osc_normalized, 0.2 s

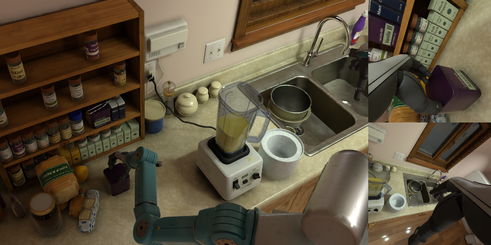R 344 9 770, 0 0 -100, 100 0 0, 96, tips 15 -12 123, 21 106 124, 4 106 125. L 361 678 97, -26 32 -91, -70 -71 -5, 57, tips 9 -9 124, 19 -88 125, 4 -76 124. Camera -484 308 1391, 67 10 -74, 22 -97 7

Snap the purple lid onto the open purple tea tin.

[0.000, 0.000, 0.000, 0.000, 0.000, 0.000, -1.00, 0.000, 0.000, 0.000, 0.000, 0.000, 0.000, 0.000, 0.000, 0.000, 0.000, 0.000, 0.000, -0.004, 0.001, 0.004, 0.12, 0.000, 0.000, 0.000, 0.000, 0.000, 0.000, 0.000, 0.000, 0.000]
